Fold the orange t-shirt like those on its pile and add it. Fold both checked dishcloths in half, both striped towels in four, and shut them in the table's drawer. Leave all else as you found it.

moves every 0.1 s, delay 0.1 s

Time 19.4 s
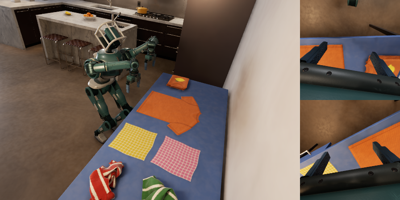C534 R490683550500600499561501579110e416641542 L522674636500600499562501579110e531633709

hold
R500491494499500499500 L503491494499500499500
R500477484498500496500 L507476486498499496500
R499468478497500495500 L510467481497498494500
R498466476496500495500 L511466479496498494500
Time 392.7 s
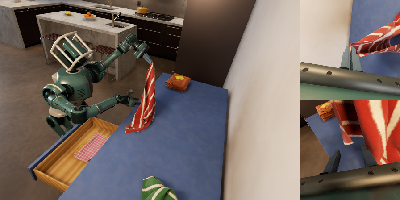C534 R506699536574541553558500419051e420667446 L519619540568553449457585532002e462630628

hold
hold
hold
R503501502500499500500
R506502504
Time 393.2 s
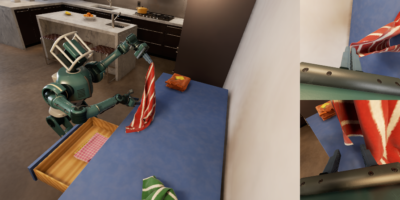C534 R506699536574541553558500419051e420667446 L519619540568553449457585532002e462630628

R508502506500498500500
R509503508500497500500
R511503509500497500500
R511504509500497500500
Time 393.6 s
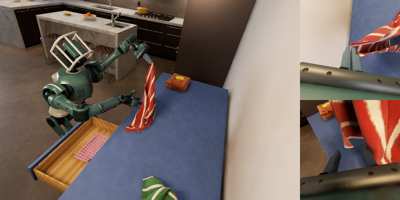C534 R510700538572541556561500421051e422666449 L519619540568553449457585532002e462630628

R511504509
R510504508500498500500e507492513
R509503507500497500500
R507501505
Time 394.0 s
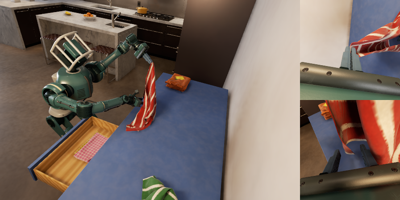C534 R514702542570541559564500423051e426664454 L519619540568553449457585532002e462630628

R503501503
hold
hold
hold
hold
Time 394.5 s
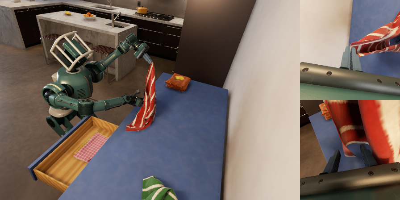C534 R516702543569541559565500424051e427662457 L519619540568553449457585532002e462630629

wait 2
R500500500500500500494
hold
R500500500500500500493
R499499500
R499499500500500500495
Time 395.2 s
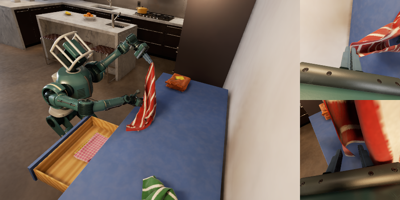C534 R516702543569541559565500424039e427662457 L519619540568553449457585532002e462630629

hold
R499499499500500500494
hold
hold
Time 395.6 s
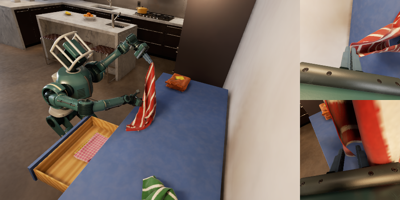C534 R515702543569541559565500424027e427662457 L519619540568553449457585532002e462630629

hold
R500500500500500500495
hold
R499499500
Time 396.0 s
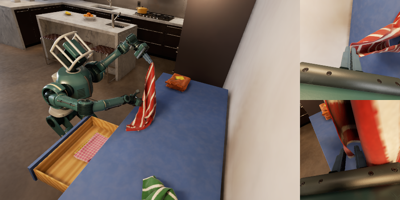C534 R515702543569541559565500424023e426661456 L519619540568553449457585532002e462630629

hold
hold
R500500500500500500493
hold
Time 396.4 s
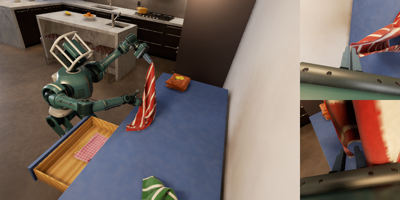C534 R515701543569541559565500424018e426661456 L519619540568553449457585532002e462630629

hold
hold
R500500500500500500495
R499499500
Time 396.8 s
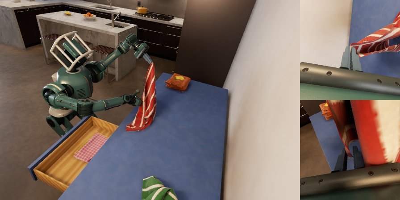C534 R515701543569541559565500424011e426661456 L519619540568553449457585532002e462630629

hold
hold
R500500500500500500497
hold
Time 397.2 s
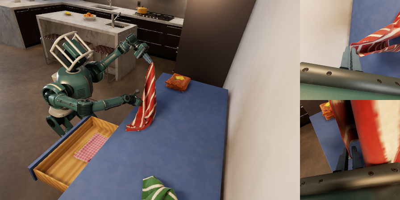C534 R515701543569541559565500424006e426661456 L519619540568553449457585532002e462630629

hold
R500499499
R499499499500500500495
hold
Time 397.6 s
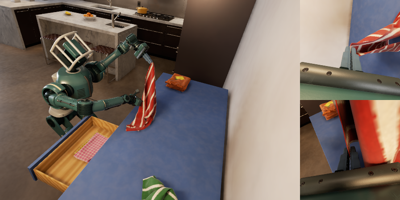C534 R515701543569541559565500424002e426661456 L519619540568553449457585532002e462630629

hold
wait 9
R497498499499500499500 L500500500498499501500
R494496498 L500500500496497503500
R493495497498501499500 L500499500495496504500
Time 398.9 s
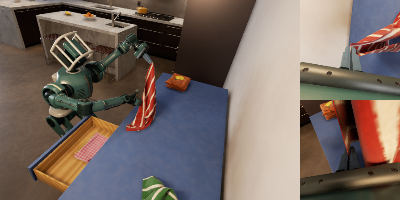C534 R514701543570541559565499424002e426661455 L519619540568553449457585530002e462630629

R492494496498502499500 L500499500495496504500
R491493496498502498500 L500499501494496504500
R490493496497501498500 L500499500493495504500
R490492495497501498500 L501500500492494505500
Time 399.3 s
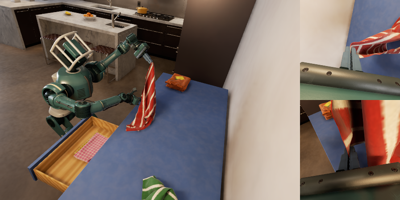C534 R510698541572541556563496423002e424662452 L519619540568553449450584521002e462630628

R489491494497502498500 L500500500492494506500
R488490493497502497500 L500499500491494506500
R487489493497502497500 L500499500490493507500
R487488492496503497500e491490492 L501499501490492508500
